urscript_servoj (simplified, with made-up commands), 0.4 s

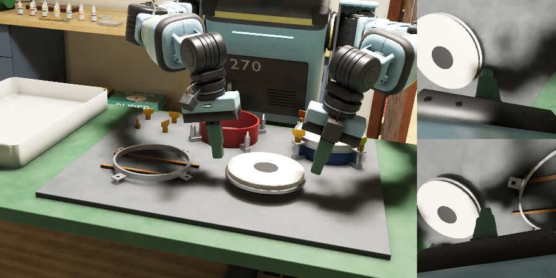R joints 125 5 -95 53 -76 81 -133, 633 -4 73, 0 20 -98, 1 -98 -20, 0. L joints 128 32 -99 69 -73 81 -144, 632 199 72, 0 -20 -98, 0 98 -20, 0. Torso joints 361. Base. Camera 1582 205 489, -90 -22 -37, -25 97 5
right: servoj([2.1854, 0.0903, -1.6574, 0.9273, -1.3196, 1.4158, -2.3272])
right: rq_move(255)
left: servoj([2.2255, 0.5498, -1.7229, 1.2019, -1.2757, 1.4137, -2.5176])
left: rq_move(255)
set_torso([0.361])
set_base([0.000, 0.000, 0.0000])

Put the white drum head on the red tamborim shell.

right: servoj([2.1309, 0.0733, -1.6744, 0.9187, -1.3485, 1.3637, -2.3261])
right: rq_move(254)
left: servoj([2.1703, 0.5411, -1.7320, 1.2109, -1.3068, 1.3571, -2.5075])
